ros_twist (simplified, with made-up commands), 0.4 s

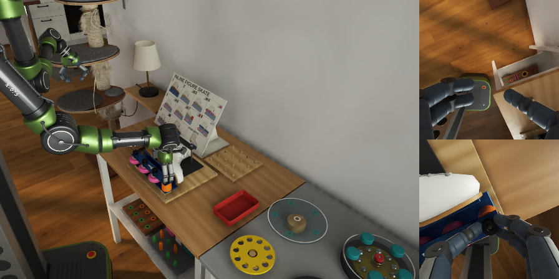R 544 -89 104, -1 -7 -100, 7 -99 7, 17, tips 0 -18 145, 12 15 146, -12 17 146. L 204 601 249, 0 0 -100, 100 -7 0, 38, tips 0 28 129, 12 -27 131, -12 -27 130. Base. Camera 406 -1080 960, 25 79 -56, 96 -28 3

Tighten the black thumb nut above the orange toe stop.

right_twist: {linear: {x: 0.003, y: -0.001, z: 0.000}, angular: {x: 0.00, y: -0.02, z: -1.49}}
right_gripper: {position: 0.002}
right_thumb: {thumb_x: 0.000, thumb_y: 0.000, thumb_z: 0.000}
right_index: {index_x: 0.000, index_y: 0.000, index_z: 0.000}
right_middle: {middle_x: 0.000, middle_y: 0.000, middle_z: 0.000}
left_twist: {linear: {x: 0.000, y: 0.000, z: 0.000}, angular: {x: 0.00, y: 0.00, z: 0.00}}
left_gripper: {position: 0.039}
left_thumb: {thumb_x: 0.000, thumb_y: 0.000, thumb_z: 0.000}
left_index: {index_x: 0.000, index_y: 0.000, index_z: 0.000}
left_middle: {middle_x: 0.000, middle_y: 0.000, middle_z: 0.000}
cmd_vel: {linear: {x: 0.000, y: 0.000}, angular: {z: 0.000}}
